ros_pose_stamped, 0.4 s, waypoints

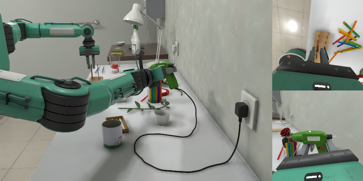R 735 241 181, 68 73 -3, 69 -63 37, 55. L 334 731 106, 0 6 -100, 100 4 1, 17. Base. Camera 636 -801 438, -3 95 -30, 100 2 -4
right_pose: {position: {x: 0.7347, y: 0.2413, z: 0.1814}, orientation: {x: -0.592, y: -0.405, z: -0.679, w: 0.154}}
right_gripper: {position: 0.0553}
left_pose: {position: {x: 0.3344, y: 0.7308, z: 0.1061}, orientation: {x: -0.691, y: -0.722, z: -0.024, w: 0.021}}
left_gripper: {position: 0.0174}
base: {forward: 0.0000, left: 0.0000, turn_left: 0.000}

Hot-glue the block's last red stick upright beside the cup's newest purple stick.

right_pose: {position: {x: 0.7346, y: 0.2411, z: 0.1817}, orientation: {x: -0.592, y: -0.404, z: -0.680, w: 0.154}}
right_gripper: {position: 0.0552}
left_pose: {position: {x: 0.3344, y: 0.7304, z: 0.1068}, orientation: {x: -0.691, y: -0.722, z: -0.023, w: 0.021}}
left_gripper: {position: 0.0023}
base: {forward: 0.0001, left: -0.0001, turn_left: 0.000}
